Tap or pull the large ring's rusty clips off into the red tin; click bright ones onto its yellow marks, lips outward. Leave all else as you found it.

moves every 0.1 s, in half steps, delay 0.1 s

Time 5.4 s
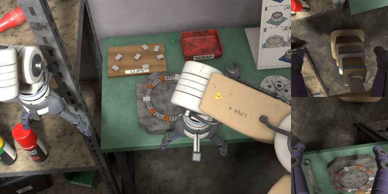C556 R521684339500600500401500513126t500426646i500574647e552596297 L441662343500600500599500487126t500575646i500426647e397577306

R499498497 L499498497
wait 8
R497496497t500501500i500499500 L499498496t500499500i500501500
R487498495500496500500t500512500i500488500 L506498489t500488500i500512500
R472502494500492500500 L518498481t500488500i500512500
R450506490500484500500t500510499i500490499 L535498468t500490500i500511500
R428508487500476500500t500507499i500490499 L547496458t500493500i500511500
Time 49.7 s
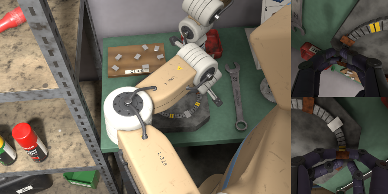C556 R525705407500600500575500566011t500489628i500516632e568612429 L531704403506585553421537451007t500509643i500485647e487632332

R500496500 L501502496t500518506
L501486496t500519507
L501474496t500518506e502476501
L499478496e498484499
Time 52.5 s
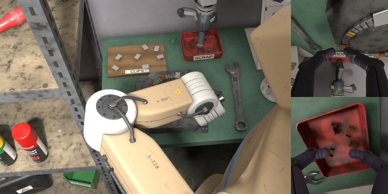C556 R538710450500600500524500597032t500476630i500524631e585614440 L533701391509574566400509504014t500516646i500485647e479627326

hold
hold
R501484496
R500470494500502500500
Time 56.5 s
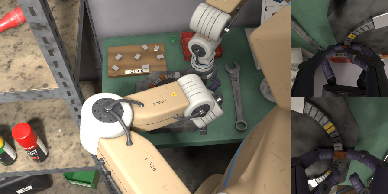C556 R531711397500600500599500513017t500484627i500517628e565617428 L534702389513574566401509509014t500516646i500485647e477628325

Rt500513494i500480489
R501498496t500514494i500479489
hold
R501500498t500513494i500479488
L501498496
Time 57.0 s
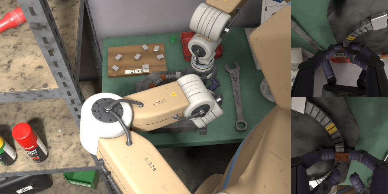C556 R531711397500600500599500513012t500487627i500515628e565617428 L534701389513574566401509509014t500516646i500485647e477628325

R501498498 L501502496
R501494498 L501508498
R501490498 L501512498
R501488498 L501512496
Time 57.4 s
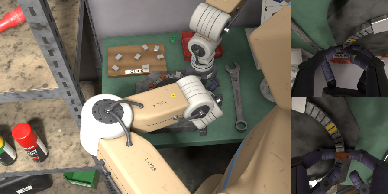C556 R531711397500600500599500513012t500487627i500516629e565617428 L534703389513574566401509509014t500516646i500485647e477629325

R501484496t500513493i500477485 L502514494500502500500
R501478496 L504518495
R499474497t500514492i500475482 L504520495t500503502
R496472499 L504520495t500505503
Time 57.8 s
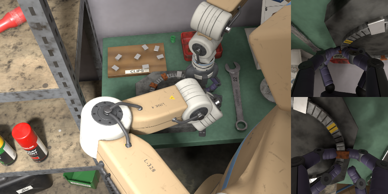C556 R531710397500600500599500513011t500489629i500516631e566616429 L534704389513574566401508510011t500512644i500485647e477630325

R498480499t500514492i500474484 L504516495
R502484501 Lt500506504
R503486499 Lt500507504
R503490499 L506514496t500508505
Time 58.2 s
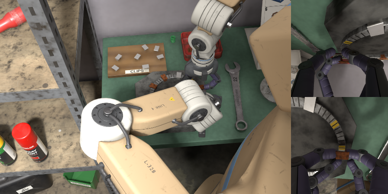C556 R530705397500600500599500513011t500488629i500516631e567613428 L533704390512573567401508509011t500512644i500485647e477631325

L506508496t500509505
L504492495
L501478496t500509504
L501478498t500507502
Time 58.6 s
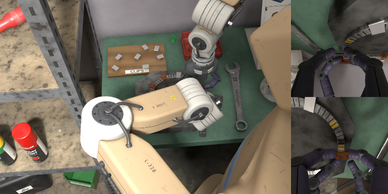C556 R531705397500600500599500513011t500488629i500516631e567612428 L534703389513574566401508510017t500518648i500485647e477630325

Lt500498498
Lt500495497
hold
R501496498t500514492i500477486 L501494498t500497499e497492501
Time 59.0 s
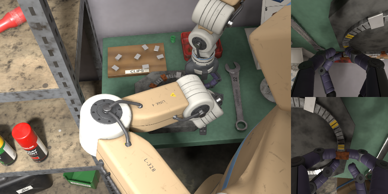C556 R531705397500600500599500513011t500488629i500516631e567612428 L534701389513574566401509510016t500518647i500485647e477628325

R500486500500502500500t500511494i500481490 L501482498
R502476507500506500500t500510495i500483491 L496472501500502500500
R507478532500522500500t500508496i500485493e524478511 L474470512499516504500
R510484559500540500500i500486493e536476517 L450474527499530508500
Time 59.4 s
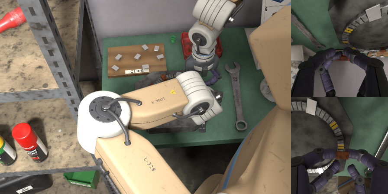C556 R531702399500600500600500509012t500488629i500516631e568611429 L533698390514575565401509512014t500516646i500485647e477625324

R511490576500550500500t500507496i500488494e544490526 L434484536498538510500
R512496583500556500500e541504528 L426492539500544511500
R514498586502556501500i500489494 L426494539503546510500
R515498588503558499500t500506497i500489495 L424496539505546508500
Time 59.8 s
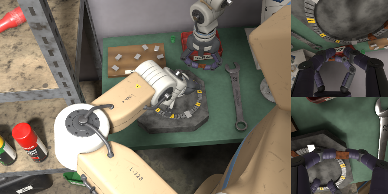C556 R533700416500600499596500471012t500488629i500517632e577608434 L518695398527577558409501540014t500515646i500485647e468623316

R515496588503558499500 L424498539508546507500
R514496586502558501500i500489495 L424502539509546505500
R514500586502556501500 L431508537509542505500
R515506582500554500500i500490495 L442516530509536503500
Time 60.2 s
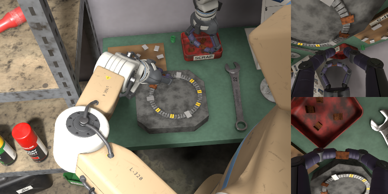C556 R536700436500600500574500433013t500488630i500517632e585610439 L502696407542575550428495569014t500515646i500485647e468624316

R513524569500546500500 L465522515508522503500
R508540548502534501500t500505498i500492497 L489524502
R504540523503518499500t500502499i500497499 L499516496
R502530505503506499500t500499500i500501500
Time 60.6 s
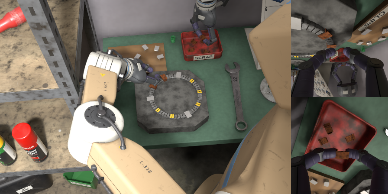C556 R538707450500600499550499413013t500487630i500517632e587616441 L496701410548574547438491578014t500515646i500485647e473629321

R499514497t500497500i500503500
Rt500495500i500504499 L501498496
Rt500489500i500507499
Rt500491500i500505499
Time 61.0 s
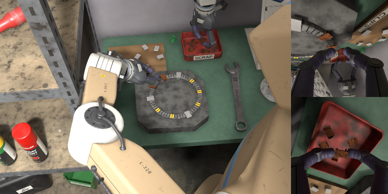C556 R538710450501600500549499413021t500483630i500521632e586618441 L496701410548574547438491578014t500515646i500485647e473630321

R501496496t500495500i500502499
hold
hold
hold
